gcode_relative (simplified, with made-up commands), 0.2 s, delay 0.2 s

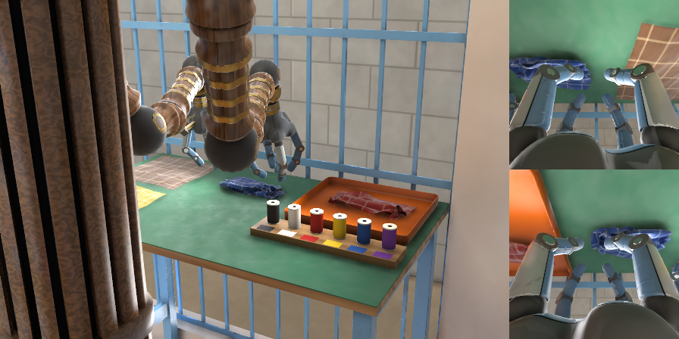R 715 26 70, 21 0 -98, 68 72 15, 60, tips 0 -40 179, 40 0 179, 0 39 179, -39 0 179. L 712 243 71, 21 0 -98, -70 70 -15, 60, tips 0 40 179, 40 0 179, 0 -40 179, -40 0 179. Base. Camera -643 -751 618, 80 50 -33, 52 -85 -2

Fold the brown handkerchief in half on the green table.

T1 G91 G1 X1.2 Y0.3 Z1.3 A0.0 B0.0 C0.0 S60.3
T2 G91 G1 X0.7 Y0.3 Z2.3
